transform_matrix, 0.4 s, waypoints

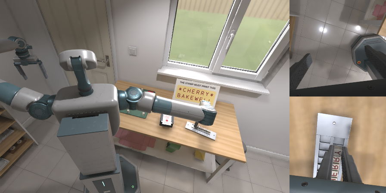R 160 -817 43, 0 0 -100, 79 -61 0, 18. L 475 438 457, 0 0 -100, 0 -100 0, 128. Base. Camera -543 -174 1112, 72 -16 -67, -18 -98 4
right matrix: 0.614 0.789 0.001 0.160 0.789 -0.614 0.004 -0.817 0.004 -0.002 -1.000 0.043; gripper: 0.018
left matrix: 1.000 0.001 -0.002 0.475 0.001 -1.000 0.000 0.438 -0.002 0.000 -1.000 0.457; gripper: 0.128
base: 0.000 0.000 0.000

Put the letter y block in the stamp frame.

right matrix: 0.614 0.789 0.002 0.160 0.789 -0.614 0.004 -0.817 0.004 -0.001 -1.000 0.035; gripper: 0.000
left matrix: 1.000 0.001 -0.001 0.475 0.001 -1.000 -0.001 0.439 -0.001 0.001 -1.000 0.457
